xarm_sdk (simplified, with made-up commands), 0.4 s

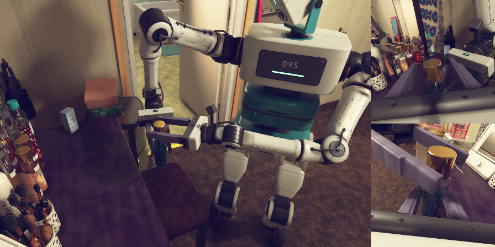R 403 -350 131, 77 51 -38, 55 -83 1, 48. L 383 -376 213, 2 -99 -12, -100 -2 0, 77. Camera 1011 -43 739, -76 -27 -59, -35 94 2
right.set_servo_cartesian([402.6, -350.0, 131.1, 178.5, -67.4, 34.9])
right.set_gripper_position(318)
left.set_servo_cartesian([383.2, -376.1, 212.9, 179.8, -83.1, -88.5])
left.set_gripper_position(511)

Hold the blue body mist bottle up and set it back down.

right.set_servo_cartesian([403.2, -361.1, 131.7, 178.8, -66.9, 32.8])
right.set_gripper_position(253)
left.set_servo_cartesian([382.1, -342.3, 220.6, 179.6, -83.0, -88.3])
